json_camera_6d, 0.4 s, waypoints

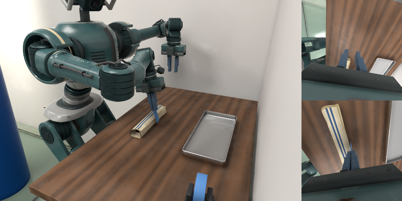R 13 27 890, 17 94 31, 89 -1 -46, 1. L 110 -154 1078, 1 92 39, 90 17 -41, 23. Base. Camera 460, 0 -92 -39
{"right": {"position": [0.013, 0.027, 0.890], "rotation": [0.425, -0.354, 0.833, 0.889, -0.011, -0.458], "gripper": 0.001}, "left": {"position": [0.110, -0.154, 1.078], "rotation": [0.440, -0.354, 0.826, 0.898, 0.168, -0.406], "gripper": 0.023}, "base": [0.000, 0.000, 0.000]}

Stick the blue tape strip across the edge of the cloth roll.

{"right": {"position": [-0.008, 0.040, 0.905], "rotation": [0.425, -0.357, 0.832, 0.893, 0.017, -0.449], "gripper": 0.000}, "left": {"position": [0.109, -0.154, 1.078], "rotation": [0.439, -0.354, 0.826, 0.898, 0.168, -0.406], "gripper": 0.023}, "base": [0.000, 0.000, 0.000]}
